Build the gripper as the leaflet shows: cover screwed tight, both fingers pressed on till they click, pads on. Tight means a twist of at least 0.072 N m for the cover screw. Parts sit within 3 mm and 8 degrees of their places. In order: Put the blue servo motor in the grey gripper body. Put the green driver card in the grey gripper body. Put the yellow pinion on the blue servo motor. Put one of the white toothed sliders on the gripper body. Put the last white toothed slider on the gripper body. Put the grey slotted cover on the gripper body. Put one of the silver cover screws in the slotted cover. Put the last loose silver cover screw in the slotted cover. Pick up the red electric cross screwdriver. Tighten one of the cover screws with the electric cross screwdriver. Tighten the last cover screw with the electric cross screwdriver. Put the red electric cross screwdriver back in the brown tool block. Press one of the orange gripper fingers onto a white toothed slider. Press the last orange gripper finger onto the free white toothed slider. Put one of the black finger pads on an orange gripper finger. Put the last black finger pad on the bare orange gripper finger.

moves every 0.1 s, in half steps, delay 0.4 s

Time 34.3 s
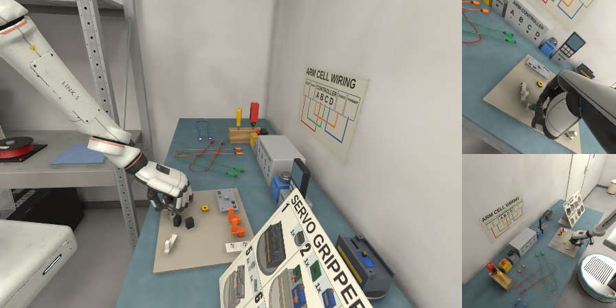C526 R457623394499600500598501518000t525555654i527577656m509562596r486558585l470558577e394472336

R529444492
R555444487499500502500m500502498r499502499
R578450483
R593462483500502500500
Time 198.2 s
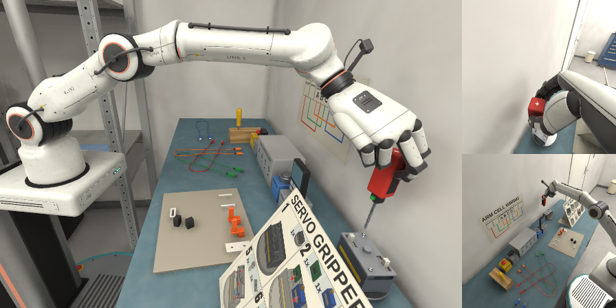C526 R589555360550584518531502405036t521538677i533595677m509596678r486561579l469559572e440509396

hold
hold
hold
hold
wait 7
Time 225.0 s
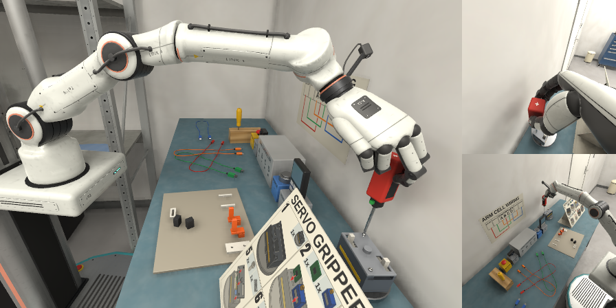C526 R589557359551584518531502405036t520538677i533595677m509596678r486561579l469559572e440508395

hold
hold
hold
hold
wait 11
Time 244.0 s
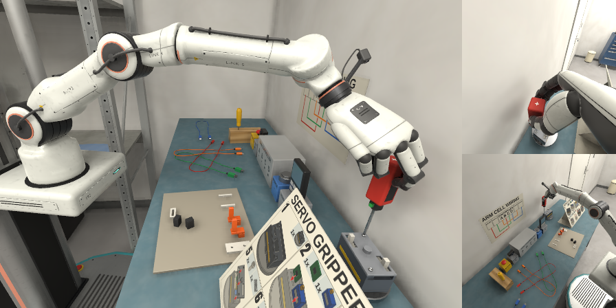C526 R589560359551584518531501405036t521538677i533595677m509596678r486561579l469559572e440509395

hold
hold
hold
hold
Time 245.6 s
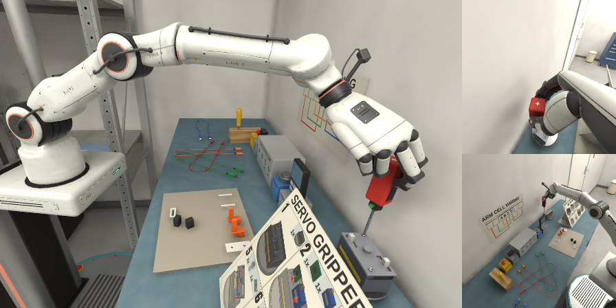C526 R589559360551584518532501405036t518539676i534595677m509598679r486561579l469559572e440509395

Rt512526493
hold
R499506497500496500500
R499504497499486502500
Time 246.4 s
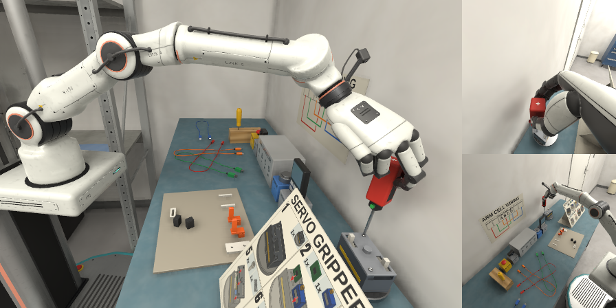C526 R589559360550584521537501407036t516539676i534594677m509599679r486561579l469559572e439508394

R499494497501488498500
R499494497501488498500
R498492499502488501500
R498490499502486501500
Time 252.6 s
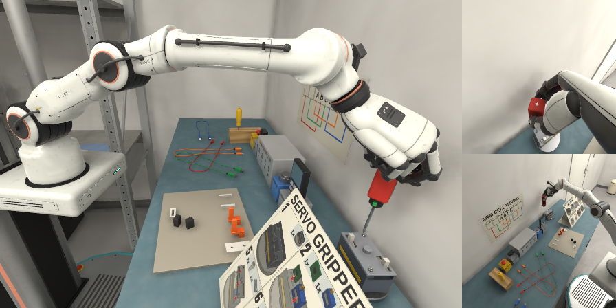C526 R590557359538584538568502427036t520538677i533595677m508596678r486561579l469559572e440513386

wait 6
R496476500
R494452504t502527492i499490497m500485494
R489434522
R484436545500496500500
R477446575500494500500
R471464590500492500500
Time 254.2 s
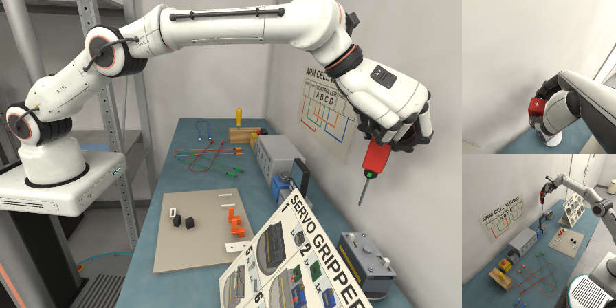C526 R586543372537584539570502429036t520538677i533594677m509596678r486561579l469559572e437506390

R470494598500486500500t503527492
R470494598500486500500
R470496598502486501500
R469496602502484501500
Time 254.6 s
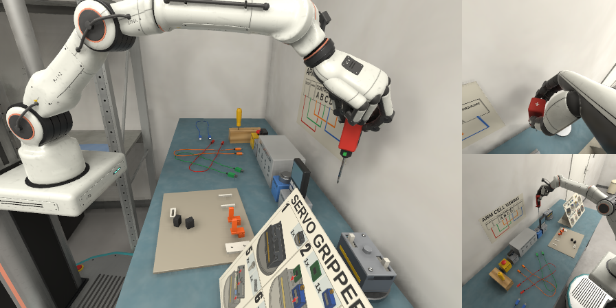C526 R581541394534585542577501436036t520538677i533594677m509596678r486561579l469559572e429494398

R470496598502486501500
R470494598502486501500
R470494598500486500500
R468494597500486500500
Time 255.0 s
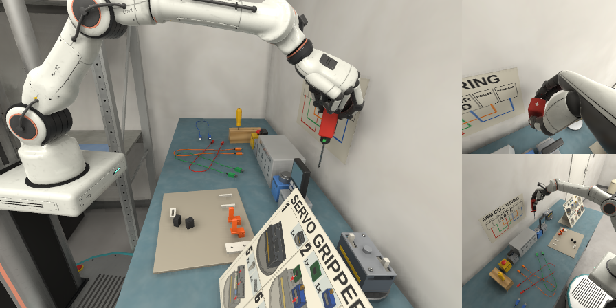C526 R575541416530584545583501444036t520538677i533594677m509596678r486561579l469559572e422487405

R468496599502484501500
R470494598502486501500
R469496595502486501500
R468496597502486501500
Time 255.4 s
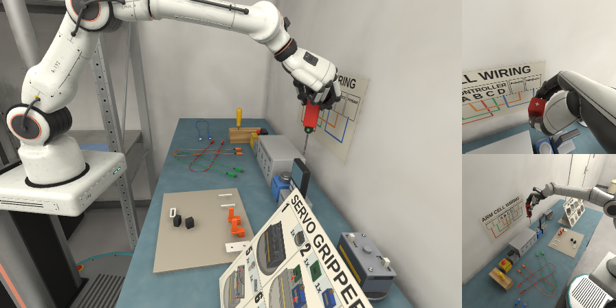C526 R568540439525584547588501453036t520538677i533594677m509596678r486561579l469559572e418484411

R469494595502486501500
R469494600500486500500
R469494595501486498500
R468494597503486499500
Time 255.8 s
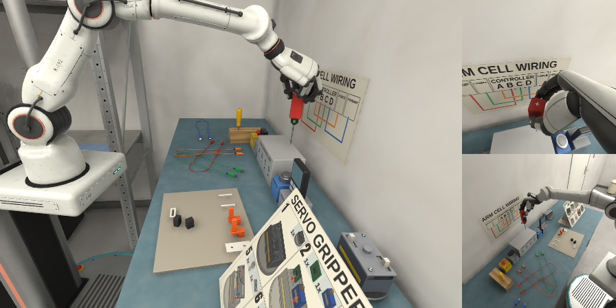C526 R562540461519584550593501462036t520538677i533594677m509596678r486561579l469559572e415482417

R469494595502486501500
R471494596502486501500
R471496596502486501500
R469494595503486499500
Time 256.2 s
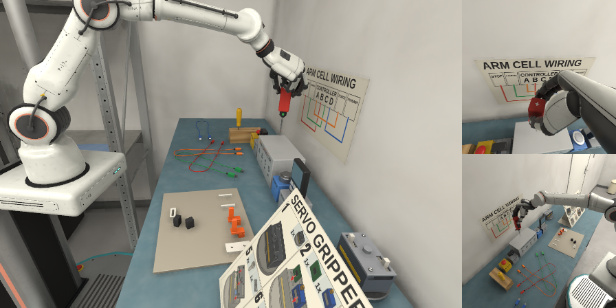C526 R555540484514584552596501472036t520538677i533594677m509596678r486561579l469559572e414482423

R468496597501486498500
R468496599501486498500
R468500597502486501500
R470500598502486501500t504528492
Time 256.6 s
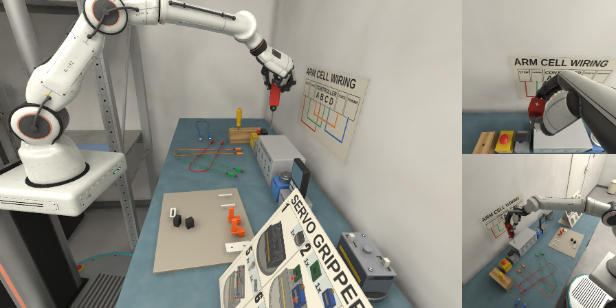C526 R549540506508584553598501482036t520538677i533594677m509596678r486561579l469559572e415485430

R471504596503486499500
R471508596503486499500
R473514597503488499500
R476520594503490499500
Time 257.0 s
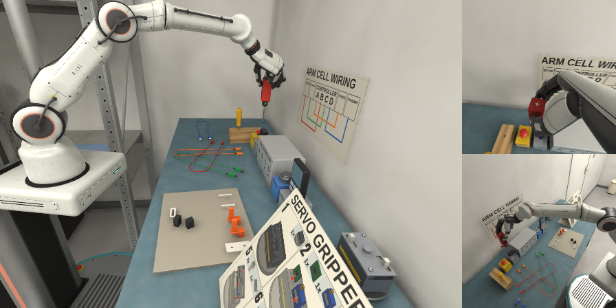C526 R542541531502585553600501494036t521538677i533595677m509596678r486561579l469559572e418491440

R479534586503490499500
R487546572503492499500
R495552550
R502550529503498499500
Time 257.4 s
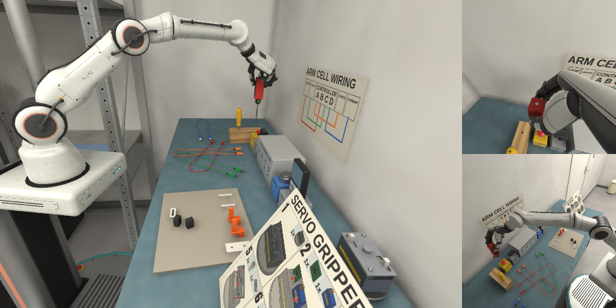C526 R537544550498584553600501503036t521538677i533595677m509596677r486561579l469559572e421498448

R505538510
R506528502
R503510499
R500500496t502528492
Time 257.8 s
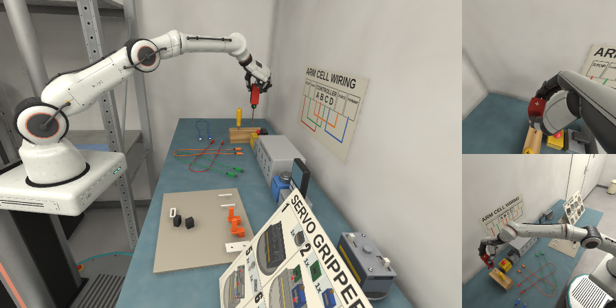C526 R535555565495585553600501508036t522538677i533595677m509596677r486561579l469559572e425511457

hold
hold
hold
hold
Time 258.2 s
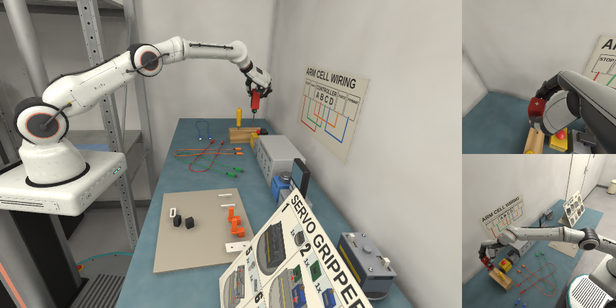C526 R536561567495584554600501508036t522538677i533595677m509596677r486561579l469559572e426515459

hold
hold
R496494494
hold
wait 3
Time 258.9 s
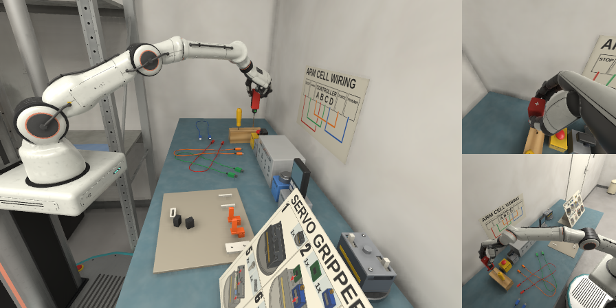C526 R536561566495584554600501508036t521538677i533595677m509596677r486561579l469559572e426514458

hold
hold
hold
hold
Rt501528492
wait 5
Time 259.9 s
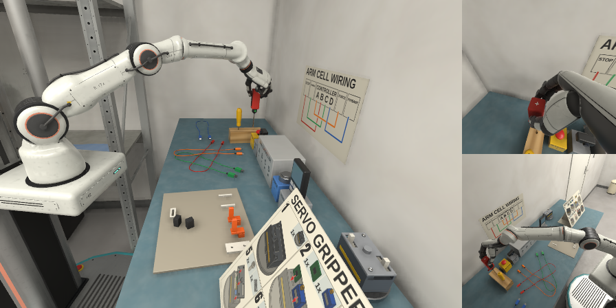C526 R536561566495584554600501508036t521538677i533595677m509596677r486561579l469559572e426514458

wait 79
R497500497
R496504499
R496506499
R496506499
R497508497
R497510497
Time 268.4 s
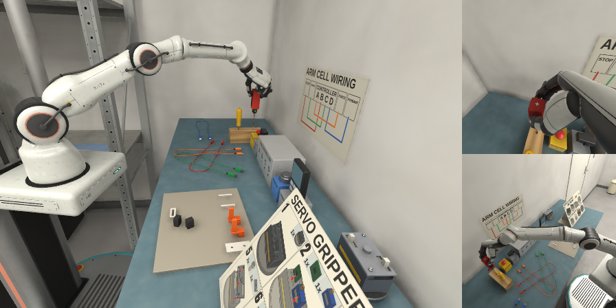C526 R536561566495584554600501508036t521538677i533595677m509596677r486561579l469559572e426514458

R497518497
R497526497
R497532497
R497532497
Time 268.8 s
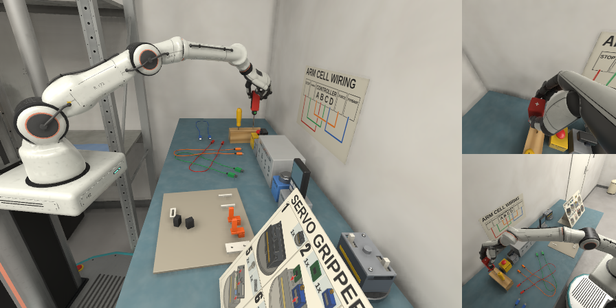C526 R536564566495584554600501508036t521538677i533595677m509596677r486561579l469559572e426514458

R497532497
R497530497
R497528497
R497522497
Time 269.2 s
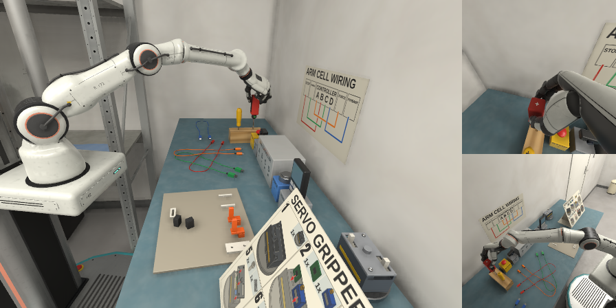C526 R536570566495584554600501508036t521538677i533595677m509596677r486561579l469559572e426514458

R496510499
hold
R497494497
hold
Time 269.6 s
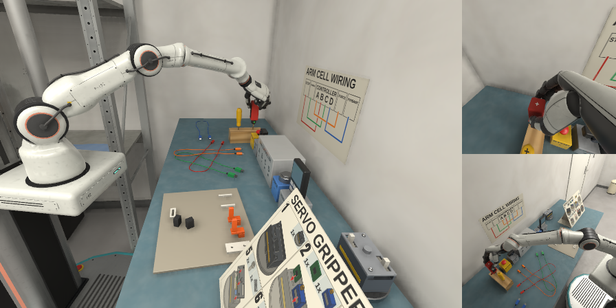C526 R536578566495584554600501508036t521538677i533595677m509596677r486561579l469559572e426515459

hold
hold
hold
hold
hold
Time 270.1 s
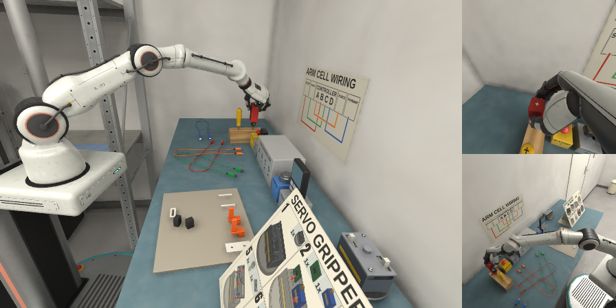C526 R536580566495584554600501508036t521538677i533595677m509596677r486561579l469559572e426515459

hold
hold
Rt503528491i499490498m499486495
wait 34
Rt502527492
hold
hold
hold
hold
hold
hold
hold
hold
hold
hold
hold
hold
hold
hold
hold
hold
hold
hold
hold
hold
hold
hold
hold
hold
hold
hold
hold
hold
hold
hold
hold
hold
hold
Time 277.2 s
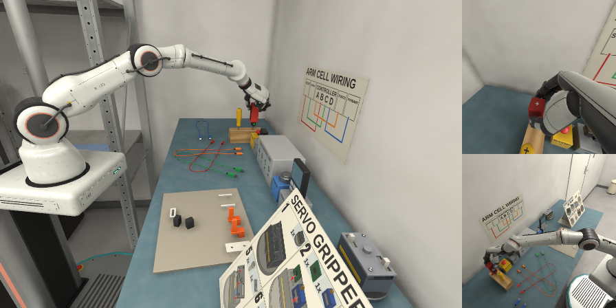C526 R536580566495584554600500508036t521538676i533595677m508596678r486561579l469559572e426515459

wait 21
Rt501527492i499489497m500486495
hold
hold
hold
hold
hold
hold
hold
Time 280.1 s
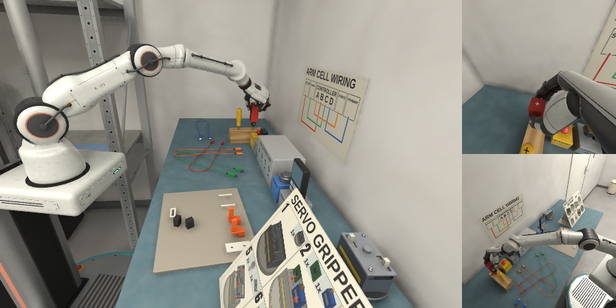C526 R536580566495584554600501508036t520538676i533595677m508596678r486561579l469559572e426515459

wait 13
Rt502526493
R496496499t501513497i499495499m500493498
Rt500499500i500501500m500500501
Rm500501500
Rt500499500i500502500m500502500
Rt500499500i500502500m500502499
Rt500498500i500503500m500503500
Rt501492499i500507500m500507499r500500504l500499502
R499498497t501493500m500505500r500499506l501497508
Rt501496500r500498506l500498505
Rr500497509l501497505
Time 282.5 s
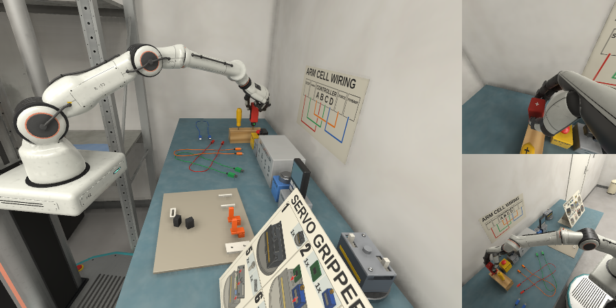C526 R536580566495584554600500508042t520535677i533598677m509599678r486561579l469559572e426515459

Rl501498504
Rr500498505
Rr500500503
Rr500499502l500500502
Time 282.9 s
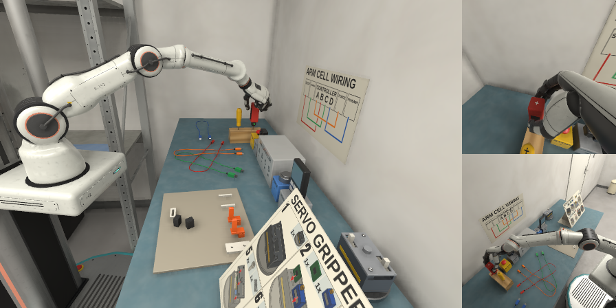C526 R536580566495584554600501508055t521528677i533604677m509605678r486560585l469556578e427515459

R497482497l500501502
R497462497
R494438493l500501501
R492424488
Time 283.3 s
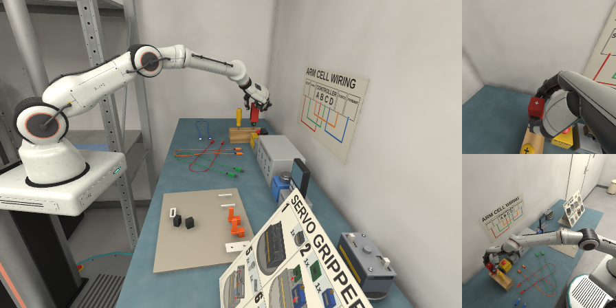C526 R536580566495584554600501508054t521529677i533604677m509605678r486557593l470554582e427515459

R483432467496498499500
R467456436490498498500
R456480414486498499500
R452492408483496500500
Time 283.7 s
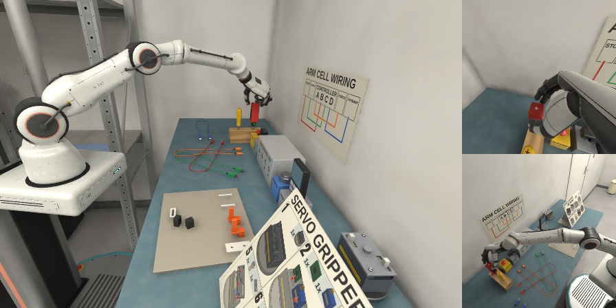C526 R535570566495584554600500508054t521529677i533604677m509605678r486557594l469555584e426513458

R452504408479496498500
R450514407477496498500
R450524409477496499500
R452534410477496499500
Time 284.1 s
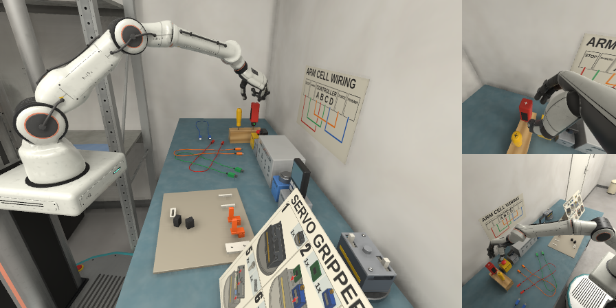C526 R528562551496588548600499509054t521529677i533604677m509605678r486557594l469555584e418498451

R456542416479496498500
R456550420479496498500
R455558422477496499500
R458564427477496498500
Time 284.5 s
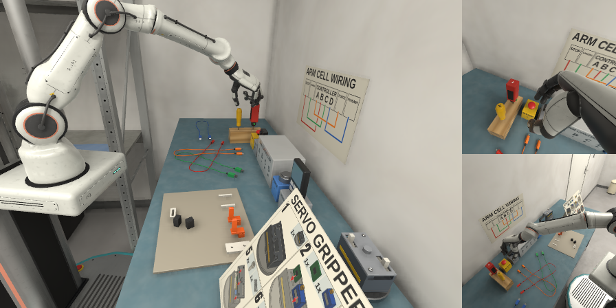C526 R518567531498594534599498512054t521529677i533604677m509605678r486557594l469555584e408484441

R459568428477496498500
R461568431477496498500
R462568433480498496500
R465562441484498496500
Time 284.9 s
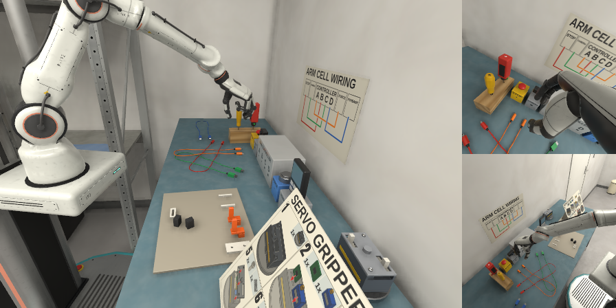C526 R509578513499598520599498515054t521529677i533604677m509605678r486557594l469555584e401477434

R468554449487498499500
R477540459492498499500
R484528470
R492510486
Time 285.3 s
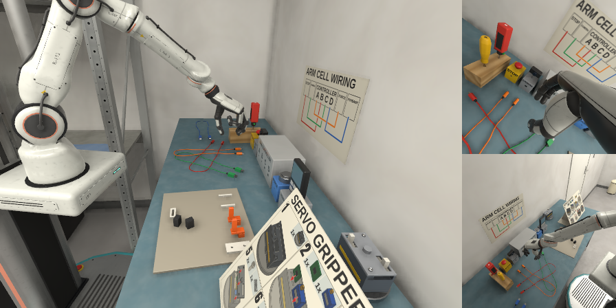C526 R500593498502600506598497517054t521529677i533604677m509604678r486557594l469555584e397475432

hold
hold
hold
hold
